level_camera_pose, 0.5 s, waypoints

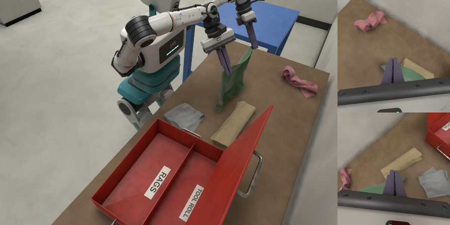R 262 640 778, 42 84 -35, -90 35 -24, 2. L 422 640 971, 42 83 -36, -4 -37 -93, 2. Base. Camera 904, 0 76 65, 100 -1 0
R565660445542584465410535476002 L606660493542583464496463407002 B500500500

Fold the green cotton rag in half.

R557669451534589471407529478001 L598669499535589470498469405001
